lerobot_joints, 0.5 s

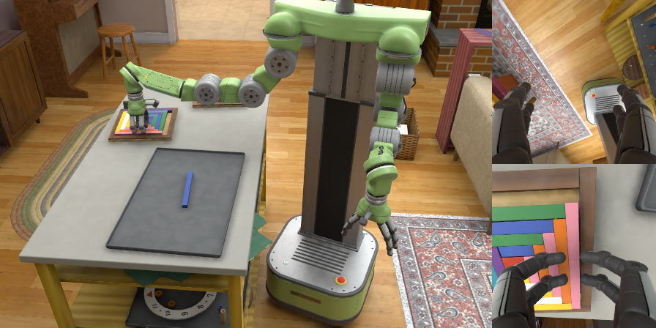R joints 75 38 38 29 131 132 31, 233 -757 837, 0 0 -100, 90 43 0, 19, tips 18 -18 130, 18 17 130, -18 17 131, -18 -17 131. L joints 8 -24 89 48 61 -149 132, 472 255 833, 0 1 -100, -19 -98 -1, 126, tips 18 74 147, 18 -74 147, -18 -74 147, -18 74 147. Torso joints 601. Base. Camera 1587 399 1848, -74 -37 -57, -43 90 -2
{"right_j1.pos": 74.8, "right_j2.pos": 37.5, "right_j3.pos": 38.0, "right_j4.pos": 29.3, "right_j5.pos": 131.5, "right_j6.pos": 132.4, "right_j7.pos": 31.0, "right_grip.pos": 15, "right_thumb_x.pos": 18.4, "right_thumb_y.pos": -18.1, "right_thumb_z.pos": 130.0, "right_index_x.pos": 18.4, "right_index_y.pos": 16.6, "right_index_z.pos": 130.4, "right_middle_x.pos": -18.4, "right_middle_y.pos": 16.9, "right_middle_z.pos": 130.5, "right_ring_x.pos": -18.4, "right_ring_y.pos": -17.0, "right_ring_z.pos": 130.7, "left_j1.pos": 8.5, "left_j2.pos": -23.6, "left_j3.pos": 89.1, "left_j4.pos": 48.0, "left_j5.pos": 61.2, "left_j6.pos": -149.5, "left_j7.pos": 131.7, "left_grip.pos": 100, "left_thumb_x.pos": 18.4, "left_thumb_y.pos": 74.0, "left_thumb_z.pos": 146.6, "left_index_x.pos": 18.4, "left_index_y.pos": -74.1, "left_index_z.pos": 146.5, "left_middle_x.pos": -18.4, "left_middle_y.pos": -74.1, "left_middle_z.pos": 146.5, "left_ring_x.pos": -18.4, "left_ring_y.pos": 74.1, "left_ring_z.pos": 146.5, "t1.pos": 601.1, "forward.pos": 0.0, "left.pos": 0.0, "turn_left.pos": 0.0}

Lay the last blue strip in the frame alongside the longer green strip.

{"right_j1.pos": 68.9, "right_j2.pos": 23.1, "right_j3.pos": 61.4, "right_j4.pos": 27.5, "right_j5.pos": 121.5, "right_j6.pos": 146.0, "right_j7.pos": 12.3, "right_grip.pos": 20, "right_thumb_x.pos": 18.4, "right_thumb_y.pos": -20.3, "right_thumb_z.pos": 130.9, "right_index_x.pos": 18.4, "right_index_y.pos": 20.3, "right_index_z.pos": 130.3, "right_middle_x.pos": -18.4, "right_middle_y.pos": 19.7, "right_middle_z.pos": 130.4, "right_ring_x.pos": -18.4, "right_ring_y.pos": -20.7, "right_ring_z.pos": 130.6, "left_j1.pos": 8.5, "left_j2.pos": -23.5, "left_j3.pos": 89.0, "left_j4.pos": 48.0, "left_j5.pos": 61.2, "left_j6.pos": -149.5, "left_j7.pos": 131.7, "left_grip.pos": 100, "left_thumb_x.pos": 18.4, "left_thumb_y.pos": 74.0, "left_thumb_z.pos": 146.6, "left_index_x.pos": 18.4, "left_index_y.pos": -74.1, "left_index_z.pos": 146.5, "left_middle_x.pos": -18.4, "left_middle_y.pos": -74.1, "left_middle_z.pos": 146.5, "left_ring_x.pos": -18.4, "left_ring_y.pos": 74.1, "left_ring_z.pos": 146.5, "t1.pos": 601.1, "forward.pos": -0.2, "left.pos": 0.0, "turn_left.pos": 0.0}
